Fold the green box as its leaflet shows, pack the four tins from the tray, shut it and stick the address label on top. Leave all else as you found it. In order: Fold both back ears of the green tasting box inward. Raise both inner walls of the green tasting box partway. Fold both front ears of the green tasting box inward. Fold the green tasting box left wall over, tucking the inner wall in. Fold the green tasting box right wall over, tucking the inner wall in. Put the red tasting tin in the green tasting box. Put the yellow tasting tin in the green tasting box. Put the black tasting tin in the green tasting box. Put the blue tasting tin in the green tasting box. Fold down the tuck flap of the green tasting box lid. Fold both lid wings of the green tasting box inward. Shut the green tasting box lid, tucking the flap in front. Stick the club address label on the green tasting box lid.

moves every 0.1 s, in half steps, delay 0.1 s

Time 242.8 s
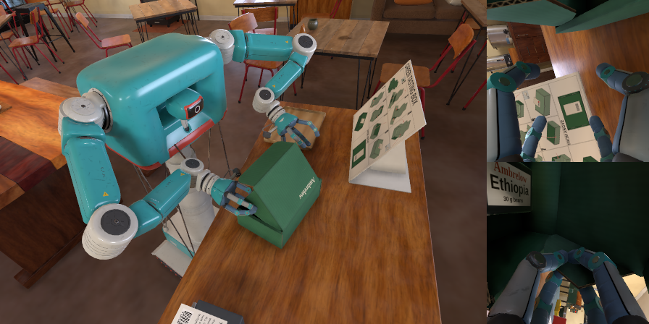C542 R493649370584520450481424438003t500492623i508500623m500509624r492500622e418617335 L540647435561551439427565482085t500550623i549500623m500451623r451500623e548600524

Ri488503493m500478485r511503494 L535488501523500529500
Ri488503493r511503494 L531456494522498527500
Ri488503493r511503494e500500500 L524424485522496524500e501416481
Ri488503493r511503494 L511408478522494524500
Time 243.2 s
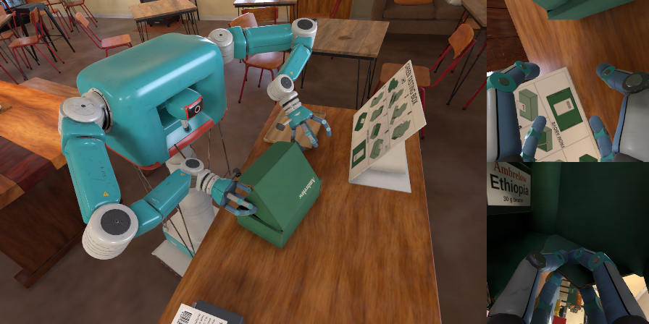C542 R493649370584520450481424438003t500492623i508500623m500509624r492500622e418617335 L548643435549572450415551490086t500550623i549500623m500451623r451500623e548587526

Ri488503493r511503494 L500404475523494526500
Ri488503493r511503494 L479410470523494526500
Ri488503493r511503494 L457416464523494526500
Ri489503493r511503494 L445426459522494524500
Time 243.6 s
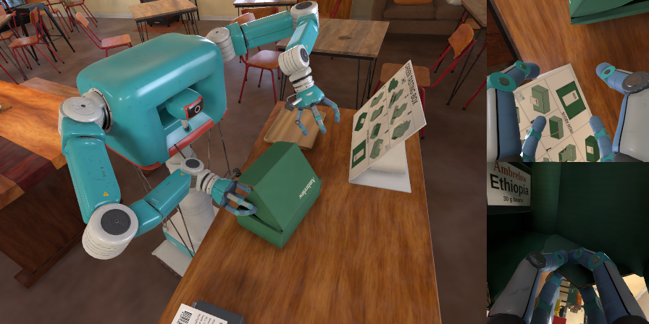C542 R493649370584520450481424438003t500492623i508500623m500509624r492500622e418617335 L548623429536587465407536494086t500550623i549500623m500451623r451500623e548571517

Ri489503493r511503494 L442440452521494525500e486462412
Ri489503493r510503494 L436464442521494525500e481476399
Ri489503494r510503494 L431484433522494524500e474490387
Ri489503494r510503495 L430494427522494524500e467500386
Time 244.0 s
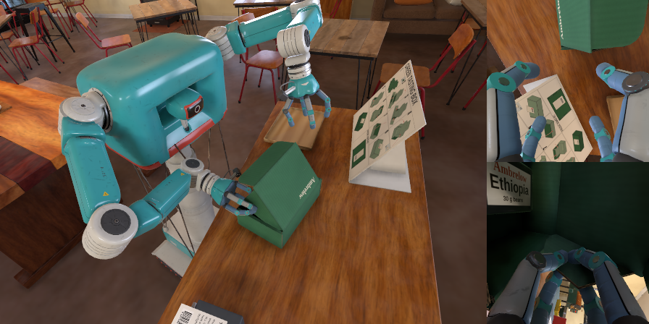C542 R493649370584520450481424438003t500492623i508500623m500509624r492500622e418617335 L535611419519596481402518494086t500550623i549500623m500451623r451500623e545563497

Ri489503494r510503495 L430494427522494524500e458502391
Ri489503494r510503495 L428494428522494524500e449508391
Ri489504494r510503494 L433500432522494522500e444514398
Ri489504494r510504494 L452526451520494523500e457528426
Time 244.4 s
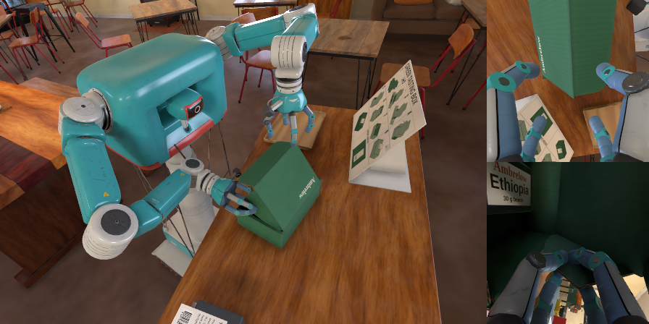C542 R493649370584520450481424438003t500492623i508500623m500509624r492500622e418617335 L519610403501600499400501491086t500550623i549500623m500451623r451500623e536564473

Ri489504494m500477485r510504495 L473556472519494522500e472544449
Ri489504494r510504495 L490568490512496514500e490546474
Ri489504494r510504495 L496564497
Ri489504494r510504495 L501554502
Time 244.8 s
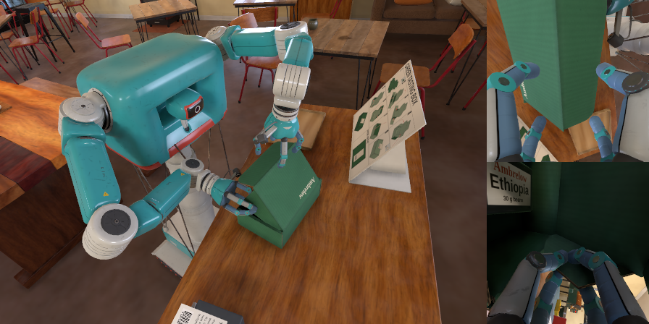C542 R493649370584520450481424438003t500492623i508500623m500509624r492500622e418617335 L511620395486598513402487487086t500550623i549500623m500451623r451500623e529572460

Ri489504494r510504494 L499542503
Ri489504494m500477484r510504494 L498522501
Ri489504494r510504494
Ri489504494r510504494
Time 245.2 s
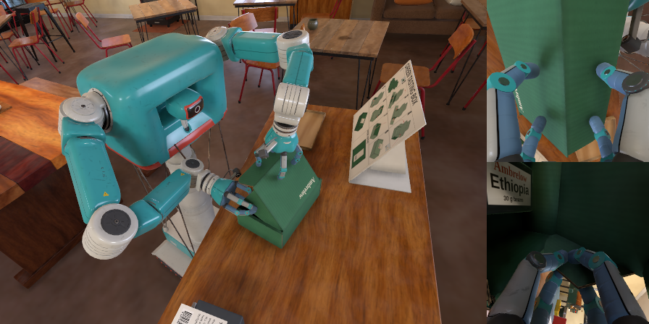C542 R493649370584520450481424438003t500492623i508500623m500509624r492500622e418617335 L512630395486598512402487487086t500550623i549500623m500451623r450500623e530577460

Ri489504494r510504494
Rt500509495i492503496m500482489r508503496
R498502496t500503499i497501499m500494497r503501499
R495502496t500499500i501500500m500501500r499500500
Rt500498500i502500500m500502500r498500500
R494502494t500497499i503500499m500503499r497500499
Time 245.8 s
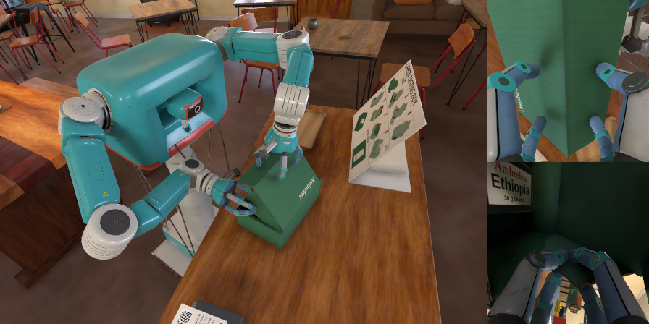C542 R493649370584520450481424438006t500490624i509500623m500510624r491500623e417617335 L512630395486598512402487487086t500550623i549500623m500451623r450500623e530577460

R494502494498502501500t500496500i504500500m500504500r496500500
Rt500492499i508500499m500509499r492500500
Rt500492499i507500500m500507500r493500501
Rt500494499i504500500m500504500
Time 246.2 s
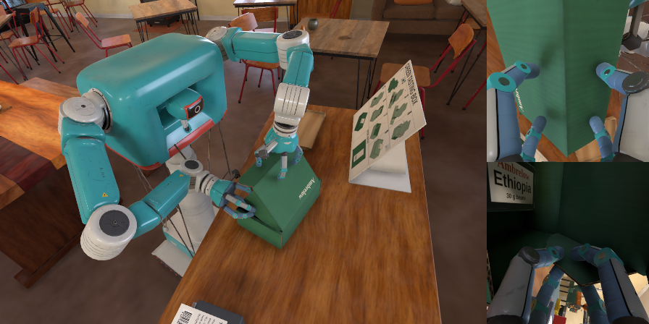C542 R492649370584520450481424438018t500484623i515500623m500515623r486500622e417618335 L512630395486598512402487487086t500550623i549500623m500451623r450500623e530577460

R496496502t500499500
R490496508
R483498514t500502500 Lr501500499
R464498529t500501500e484534509
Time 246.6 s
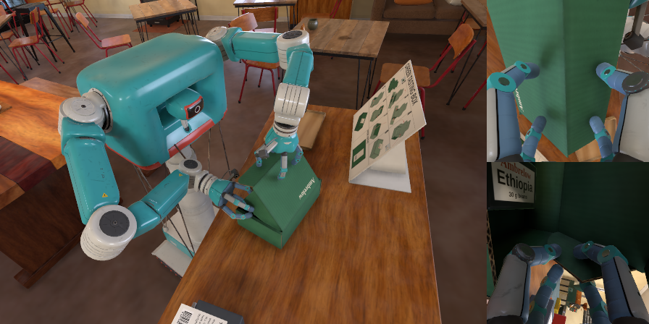C542 R491649370584520449481424438023t500481623i518500623m500518623r483500623e417618335 L512630395486598512402487487086t500550623i549500623m500451623r450500623e530577460

R449498540e469556515
R454496528e467548511
R465494508e468524500
R466496471e451490477 Lr500500501
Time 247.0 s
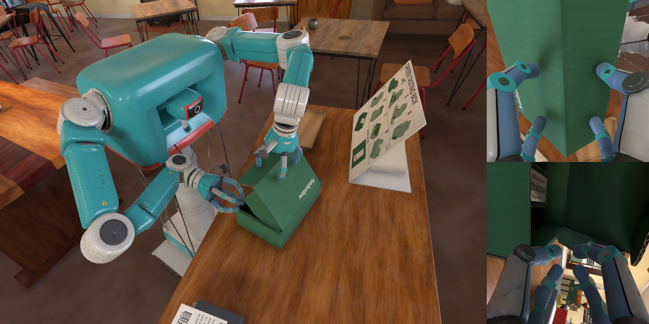C542 R482649376584520449481424438023t500482623i518500623m500518623r482500623e411627337 L512630395486598512402487487086t500550623i549500623m500451623r451500622e530577460

R462496436501500502500e429458459
R475498418509500511500e426430449
R494498414517500523500e438414454
R504496434522500527500e460416465
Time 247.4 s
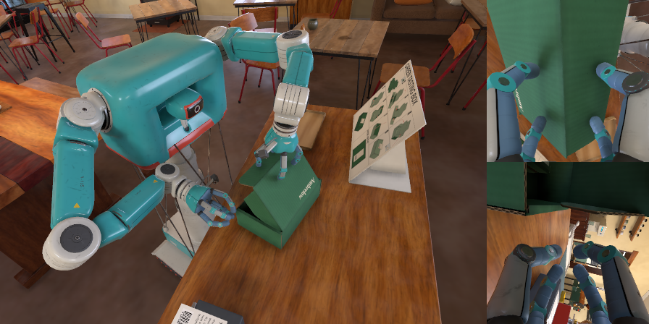C542 R476649362582527450486425435023t500482623i518500623m500518623r482500623e398619330 L512630395486598512402487487086t500550623i549500623m500451623r450500623e530577460

R507494455523500529500e478426478
R507492464522500527500e487430484
R507490467522500527500e490434490
R507492467521500530500
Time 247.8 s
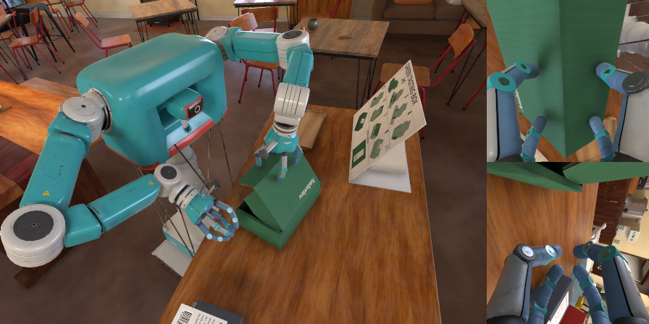C542 R477649352574551457500436424023t500482623i518500623m500518623r482500623e392602324 L512630395486598512402487487086t500550623i549500623m500451623r450500623e530577460

R509494467523500529500
R515496473526500527500
R522498478527498524500
R529500482526498522500
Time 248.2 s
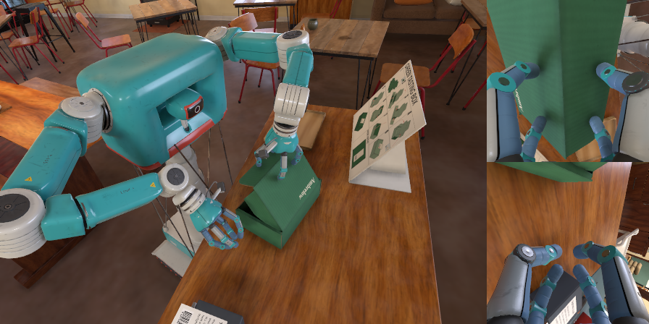C542 R480649345561572468513452413023t500482623i518500623m500518623r482500623e391590323 L512630395486598512402487487086t500550623i549500623m500451623r450500623e530577460

R532500484528500521500
R535502485529500520500e537476505
R536502487529498520500
R535502485529498520500
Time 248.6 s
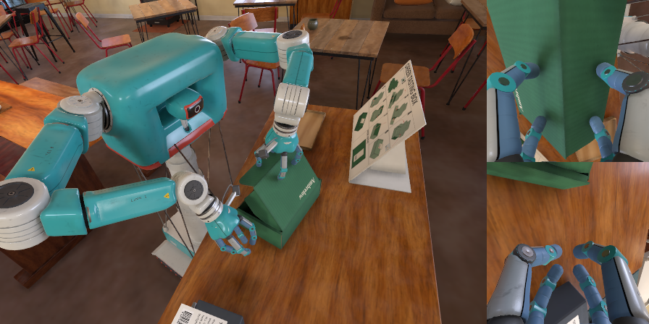C542 R488650341549586485519473406023t500482623i518500623m500518623r482500623e396584323 L512629395486598512402487487086t500550623i549500623m500451623r450500623e530577460

R539504488529498520500
R556512494530500513500
R576522501530500504500
R589530503531500499500
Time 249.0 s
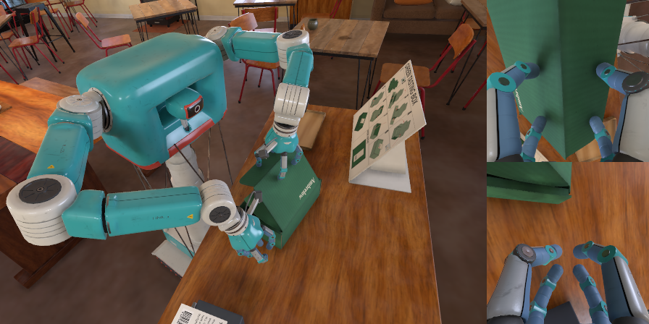C542 R499653340538592506522497402023t500482623i518500623m500518623r482500623e407585325 L512630395486598512402487487086t500550623i549500623m500451623r450500623e530577460

R592530509530500497500
R581526531529502498500
R568520554529502498500
R563518568529502498500
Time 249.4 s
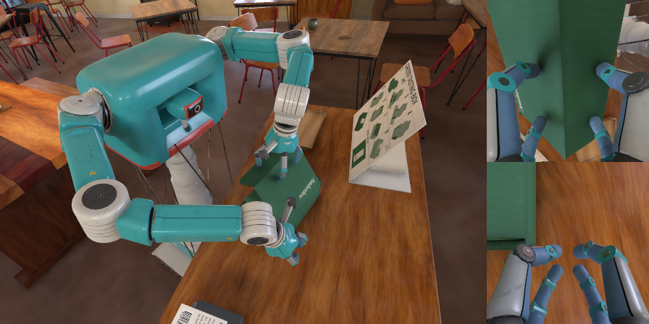C542 R518659345539588527521520404023t500482623i518500623m500518623r482500623e424597333 L512630395486598512402487487086t500550623i549500623m500451623r450500623e530577460

R561518574530502497500e562536550 L496498502499500498500
R559516575530500497500 L490506508493500492500r501500500
R555518570526500497500 L484514513488500486500
R525528553515502498500 L482518517486500483500
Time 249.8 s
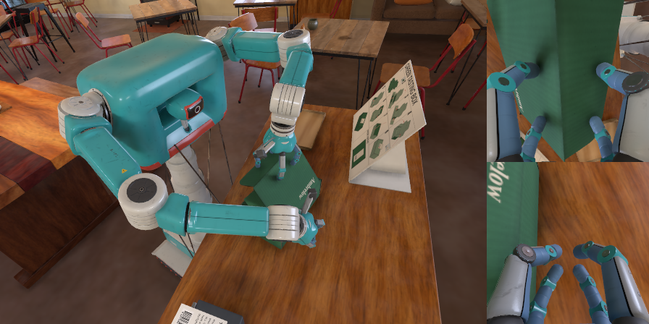C542 R532664361541579546521541411023t500482623i518500623m500518623r482500623e438606345 L511631396490599509401491487086t500550623i550500623m500451623r450500623e531577461

R493534529 L481520515486500483500
R486522508502500499500 L486516508486500483500
L495514503485500481500
L501514502485500481500
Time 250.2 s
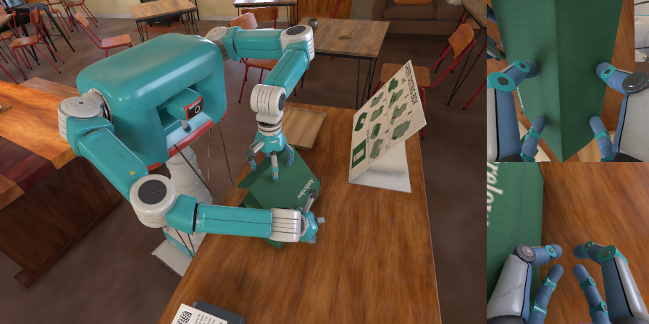C542 R532670367541576550521545413023t500482623i518500623m500518623r483500623e441611349 L508635398504600498401504487086t500550623i550500623m500450623r450500623e534576465

L502514499485500481500i498500500
Rr499500500 L508520493487500484500e501498502
L513528491491500487500e497504495
Rr498500500 L505534497488500482500
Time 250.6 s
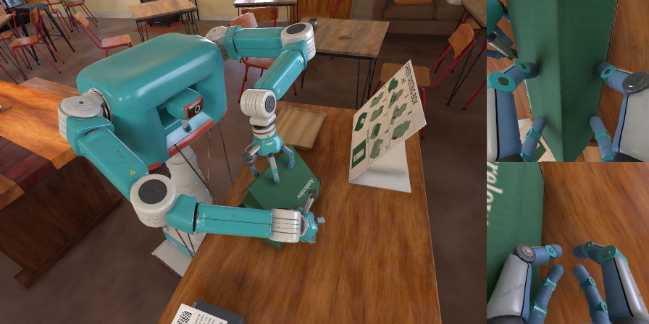C542 R532670367541576550521545413023t500482623i518500623m500518623r483500623e441611349 L510639397516598488402515486087t500550623i550500623m500450623r450500623e534574466

L490536508482502476500
Rr498500501 L484536513477502471500t500499500m500501499
L483536514479500475500
L482528512495500496500
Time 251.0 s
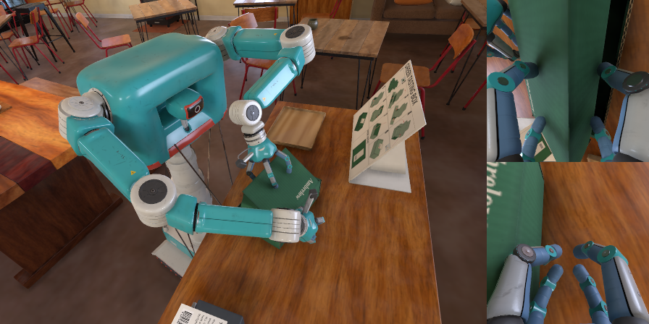C542 R532670367541576550521545413023t500482623i518500623m500518623r482500623e441611349 L508647398534591475406530484087t500550623i550500623m500450623r450500623e534576465

L482516512513500516500i498500501
L487508509519500522500
Rr501500500 L492504507518500520500m500502501
L494504506515500519500i495500500e503504501
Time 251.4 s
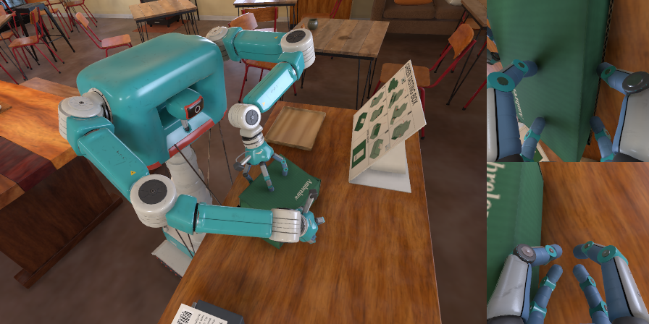C542 R532670367541576550521545413023t500482623i518500623m500518623r481500624e441611349 L505650400525595481404523485087t500550623i552500623m500449622r451500623e534579465

L495506503515500519500m500502501
L497506504515500519500i494500500m500503501r499500500
L497506504514500517500
L497508504516500516500i495500500m500504500
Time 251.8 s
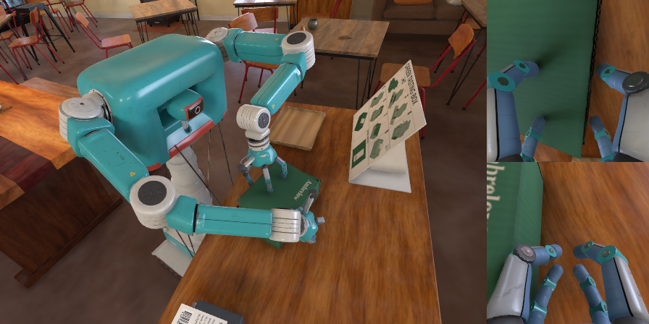C542 R532669367541576550521545413023t500482623i518500623m500518623r482500624e441612349 L505652401512599491401511487087t500549623i550500623m500449623r451500623e535580465

R498498501 L496508502514500517500
L496510502510500515500
L497514504508500510500
L499514503505500504500
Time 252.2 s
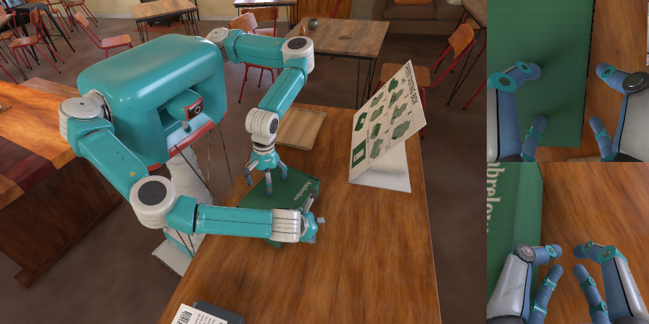C542 R532670367541576550521545413023t500482623i518500623m500518623r482500624e440612349 L504654401501600499401501487085t500549623i548500623m500451623r450500623e534584465

L499514503
L499512503i499500500
L499512503
hold
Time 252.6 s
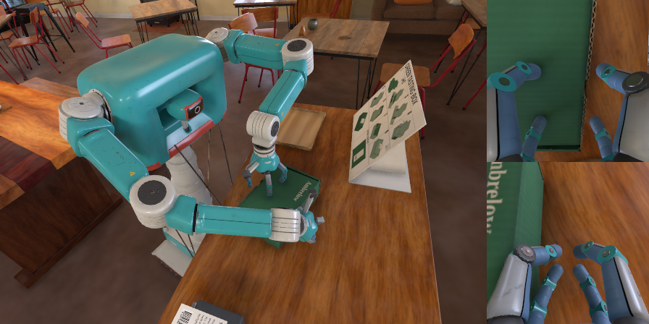C542 R532669367541576550521545413023t500482623i518500623m500518623r482500624e441612349 L504656401501600499401501487085t500549623i548500623m500451623r450500623e534586465

Li500500501m500501501
hold
Li501500501
R499492498498500501500t500496501i505500501m500505500r495500500 L499504503t500496500i495500501m500506501r504500500
R498468485493492499500t500488501i513500501m500512500r487500500 L501472502504504503500t500488500i487500500m500513500r512500500
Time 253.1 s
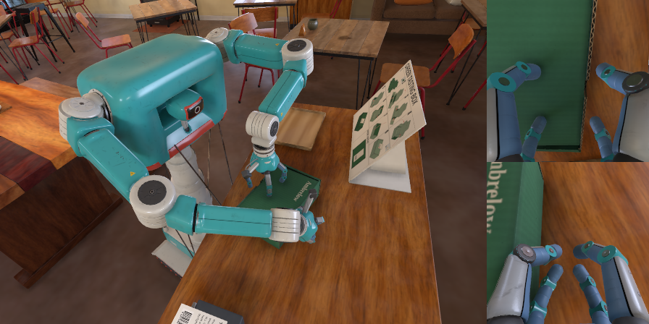C542 R532669367541576550521545413023t500481623i518500623m500518623r482500624e441612349 L504656401502600499401501487085t500549623i548500623m500451623r450500623e534586465

R494442469486484496500t500489500i512500500 L505438504504508503500i488500500m500512500r512500500
R481436458481480495500m500508500 L514442508498518501500t500488500i488500500m500512500r512500500
R467446457478476494500e478454469 L522470515495530498500t500488500i488500500m500512500r512500500
R462452452476474493500 L528486517493536499500t500488500i488500500m500512500r512500500
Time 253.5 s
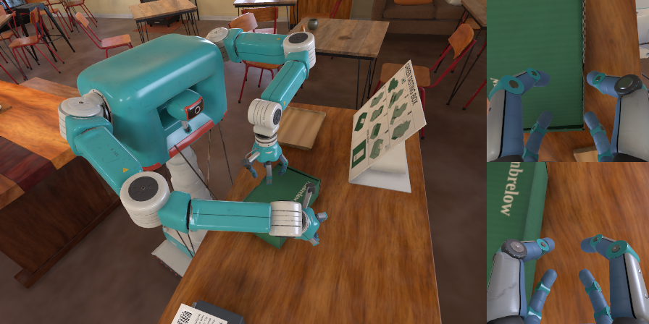C542 R529659359538581546533534412045t500470623i529500623m500529623r470500624e439605345 L506647403501600499400501497058t500535623i535500623m500464623r463500623e536581467

R459454454474474494500 L530488518493536499500t500487500i488500500m500512500r513500500
R450464459474476494500 L529488519494536497500t500487500i488500500m500512500r513500500
R440472462476476493500 L528486517494536497500t500488500i488500500m500512500r513500500
R433478466476474493500 L528488517492536498500t500494500i494500500m500506500r506500500
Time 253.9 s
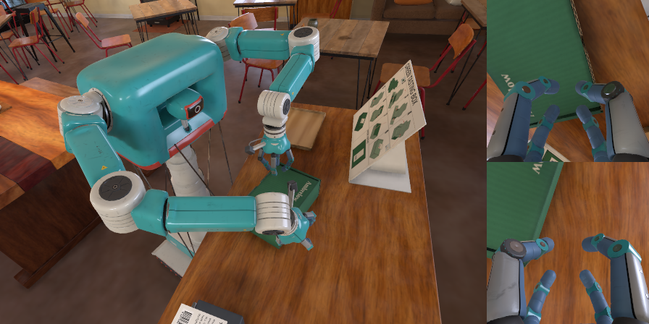C542 R519651349534587536551515415047t500470623i530500623m500530623r469500624e432597337 L513644407501600493403503525027t500519624i521500624m500478624r478500624e540580474

R431484467474474494500 L528488517492536498500t500496500i494500500m500506500r506500500
R431484467473474492500 L529488519494536497500t500496499i495500498m500505498r506500498
R431484467476474493500 L528488517494536497500t500493496i490500495m500510495r511500495e515494535
R431484467476474493500 L528488517493536499500t500500499i499500500m500502500r502500500e513494536
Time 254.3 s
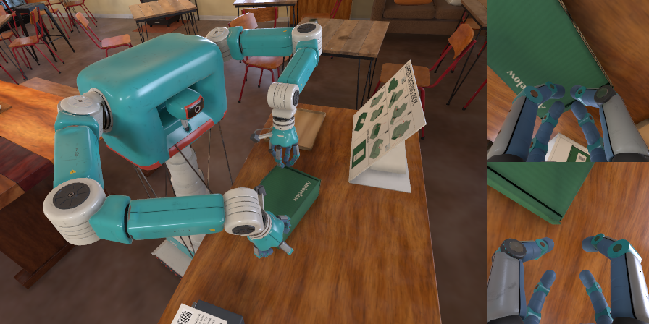C542 R505647341533591525567496426047t500470623i530500623m500530623r469500624e417592329 L519642410501599487414507550013t500512623i513500623m500486623r486500623e544580482

R432486469474474494500 L529490519493536499500t500502501
R432486469474476494500 L529490519494536497500
R430486468474476494500 L530488518494536497500i502500501
R430484468476474493500 L528486517492536498500
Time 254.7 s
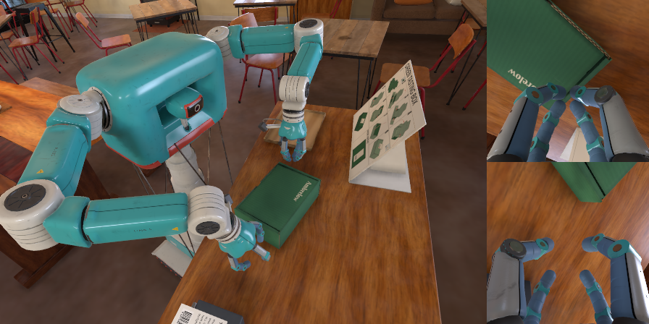C542 R490645334534593513579479443047t500470623i530500623m500530623r469500624e402587324 L526640414498598482431511572013t500513623i512500623m500487623r487500623e546579491

R431482467476474493500 L528488517492536498500
R431484467474476494500e429472500 L529488519494538497500
R431484467474476494500 L530488518494538497500
R431484467476474493500 L530490518492536498500
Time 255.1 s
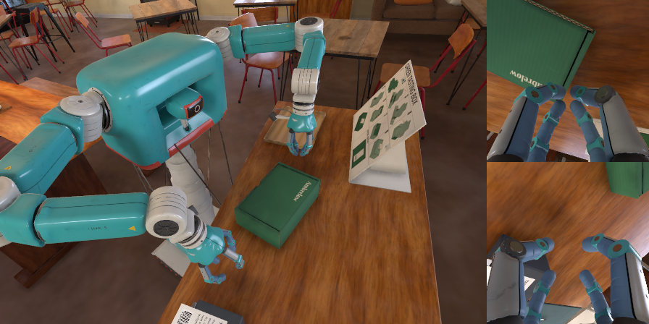C542 R475642326537593501587465465047t500470623i530500623m500530623r469500624e386581323 L532638417494597478454517587013t500513623i513500623m500487623r487500623e548580498

R431484467476474493500 L528488517492536498500
R430484468474474494500 L528488517494536497500
R430486468474474494500 L528488517494536497500
R431486467476476493500 L530488518492536498500
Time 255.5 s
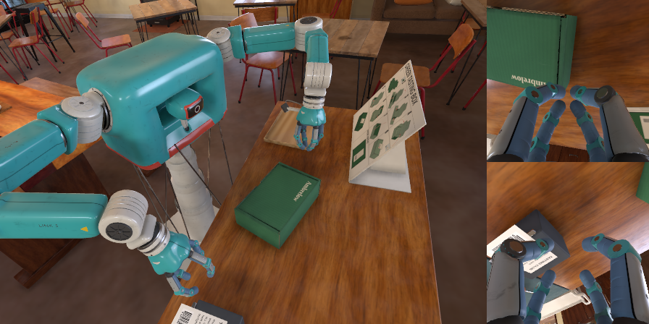C542 R460639319543590492589456490047t500470623i530500623m500530623r469500624e369576326 L538636420489596475479522595013t500513623i513500623m500487623r487500623e549581505

R431486467476476493500 L529490519494536497500e503498521
R429484466474474494500 L529488519494536497500
R433490466474474494500 L528486517492538498500
R454512475476476493500 L529488516492536498500
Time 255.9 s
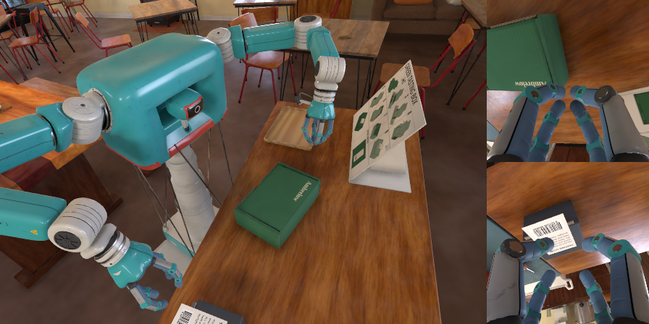C542 R445636311550585484586453517047t500470623i530500623m500530623r469500624e352570333 L545634424484595474507528596013t500513623i513500623m500487623r487500623e549581510

R479536482476476493500 L528490514495534498500
R499556487473474492500 L516494509497522499500
R510564492476476493500
R506540499486486496500
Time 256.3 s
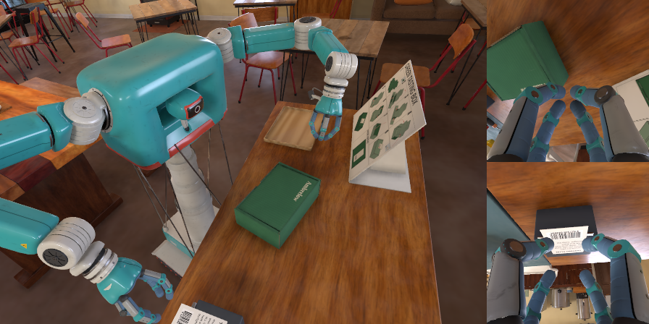C542 R442645307558578478578454542047t500470623i530500623m500530623r469500624e348570335 L549633427479594474526531591013t500513623i513500623m500487623r487500623e549583512

R501512502495496498500
hold
hold
R509522491
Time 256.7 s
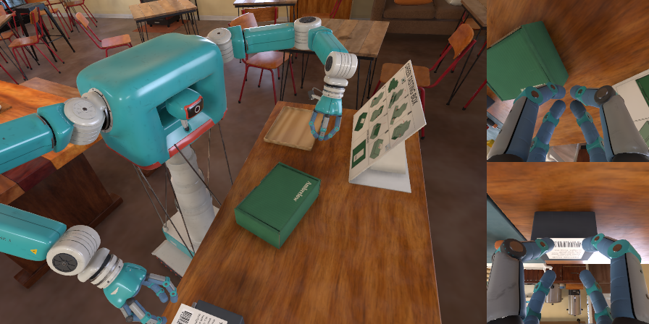C542 R442649307560577477576454547047t500470623i530500623m500530623r469500624e349572334 L549633427479594474526531592013t500513623i513500623m500487623r487500623e549583512

R516544484
R520542487
R522526490
R525510491e525514486
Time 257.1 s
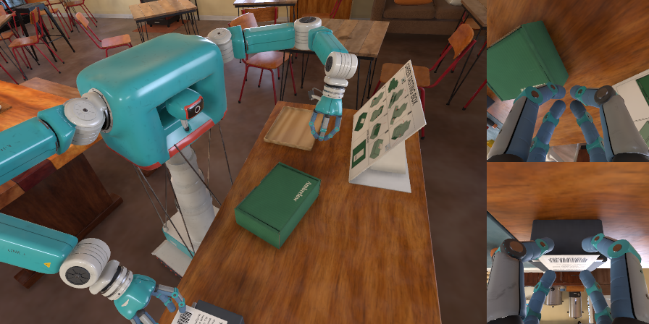C542 R446657304560577477576454547047t500470623i530500623m500530623r469500624e353578331 L549633426479594474526531592013t500513623i513500623m500487623r487500623e549583512

R528500489
R525496491
R515498494
hold
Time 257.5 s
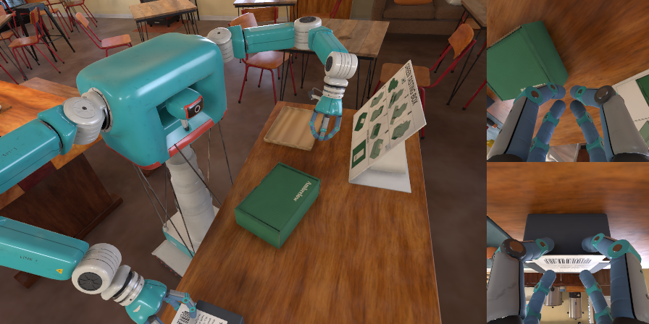C542 R451658302560577477576454547047t500470623i530500623m500530623r469500624e358580328 L549633427479594474526531592013t500513623i513500623m500487623r487500623e549583512

R500496500
hold
hold
R496494502t500504500i495500500m500495500r506500500
